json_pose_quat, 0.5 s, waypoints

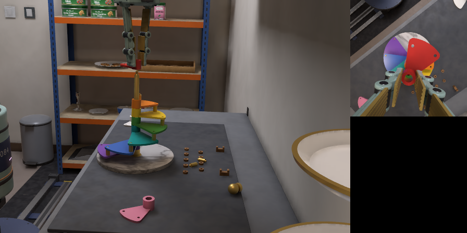R 691 -208 1127, 0 0 -100, 71 70 0, 27. Base. Camera 853 -1413 1293, -3 96 -28, 100 4 3
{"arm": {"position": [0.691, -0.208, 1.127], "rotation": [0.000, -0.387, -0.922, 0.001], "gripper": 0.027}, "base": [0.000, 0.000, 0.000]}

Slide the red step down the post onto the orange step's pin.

{"arm": {"position": [0.691, -0.208, 1.082], "rotation": [0.000, -0.391, -0.920, 0.001], "gripper": 0.000}}
